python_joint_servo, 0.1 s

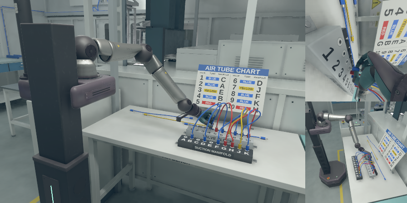R joints 16 94 -38 67 5 -29 -18, 568 -468 60, 0 -75 -66, 100 -1 1, 0, tips 15 36 106, 18 57 108, 7 45 63, -10 43 56, -22 42 51. Torso joints 881. Base. Camera -619 -611 554, 87 39 -29, 41 -91 2
arm.servo_j([0.279, 1.643, -0.664, 1.172, 0.091, -0.501, -0.319])
arm.gripper.move(0.000)
arm.move_thumb(0.015, 0.036, 0.106)
arm.move_index(0.018, 0.057, 0.108)
arm.move_middle(0.007, 0.045, 0.063)
arm.move_ring(-0.010, 0.043, 0.056)
arm.move_little(-0.022, 0.042, 0.051)
torso.move(0.881)
base.move(0.000, 0.000, 0.000)

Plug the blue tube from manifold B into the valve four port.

arm.servo_j([0.308, 1.609, -0.608, 1.191, -0.003, -0.490, -0.276])
arm.move_thumb(0.021, 0.058, 0.091)
arm.move_index(0.024, 0.034, 0.090)
arm.move_ring(-0.011, 0.043, 0.056)
